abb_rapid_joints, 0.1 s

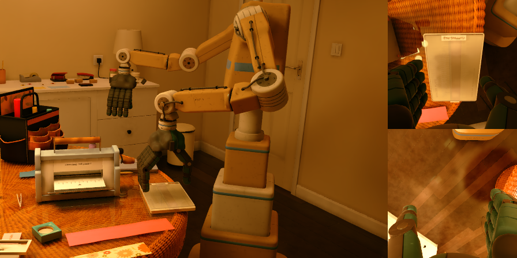R joints 51 12 46 14 -95 -84, 662 -241 887, 0 0 -100, 0 100 0, 156, tips 0 -96 181, 43 93 184, 14 93 184, -14 93 184, -43 93 184. L joints -24 56 113 52 -80 40, 252 490 824, 0 0 -100, -89 -46 0, 125, tips 0 77 181, 43 -74 184, 14 -74 184, -14 -74 184, -43 -74 184. Torso joints 607. Camera -71 1832 1362, 17 -95 -25, -98 -19 6
T_ROB_R: MoveAbsJ [50.9,11.9,45.7,13.9,-94.8,-84.5], vmax, fine, tool0;
T_ROB_R: g_MoveTo 156.4;
T_ROB_R: Set_thumb [0.0,-95.8,180.6];
T_ROB_R: Set_index [42.7,92.9,183.7];
T_ROB_R: Set_middle [14.2,92.9,183.7];
T_ROB_R: Set_ring [-14.2,92.9,183.7];
T_ROB_R: Set_little [-42.7,92.9,183.7];
T_ROB_L: MoveAbsJ [-23.7,55.8,113.1,51.6,-80.3,39.8], vmax, fine, tool0;
T_ROB_L: g_MoveTo 124.7;
T_ROB_L: Set_thumb [0.0,76.7,180.6];
T_ROB_L: Set_index [42.7,-73.8,183.7];
T_ROB_L: Set_middle [14.2,-73.8,183.7];
T_ROB_L: Set_ring [-14.2,-73.8,183.7];
T_ROB_L: Set_little [-42.7,-73.8,183.7];
Set_torso [606.8];

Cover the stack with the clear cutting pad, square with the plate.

T_ROB_L: MoveAbsJ [-26.4,65.9,119.7,58.6,-78.0,47.1], vmax, fine, tool0;
T_ROB_L: g_MoveTo 121.8;
T_ROB_L: Set_thumb [0.0,72.7,181.6];
T_ROB_L: Set_index [42.7,-71.8,183.8];
T_ROB_L: Set_middle [14.2,-71.8,183.8];
T_ROB_L: Set_ring [-14.2,-71.8,183.8];
T_ROB_L: Set_little [-42.7,-71.8,183.8];
